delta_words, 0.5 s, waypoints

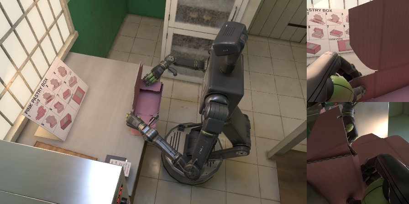R 15 1222 995, -75 62 -25, -13 -50 -86, 42, tips 15 20 124, 21 79 125, 4 76 125, -12 74 122, -28 77 109. L -74 1237 746, -15 66 74, 88 43 -20, 0, tips 16 -40 123, 22 -54 126, 4 -51 125, -13 -47 121, -28 -49 110. Base. Camera 2075, 4 83 56, 100 -4 0

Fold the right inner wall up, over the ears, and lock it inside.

R right 1 up 6 away 3 tipaway 2 open 12t500491501i501502500m500506500r500507500l500508500 L right 0 tipaway 0t496488496i499514494m500501500r501501499l500499500 B500500500
